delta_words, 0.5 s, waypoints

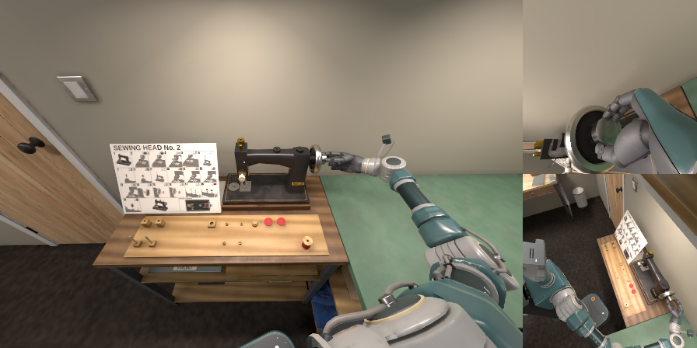R 251 436 543, -100 -1 -1, -1 42 91, 38, tips 15 20 124, 24 72 126, 7 74 125, -10 41 58, -22 40 53. Base. Head -21 44. Camera 653, 0 69 72, 100 0 0

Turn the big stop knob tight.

R down 2 away 1 tipnear 56 tipright 1 close 15t502517496i499491498m499491497r500501498l500501499 B500500500
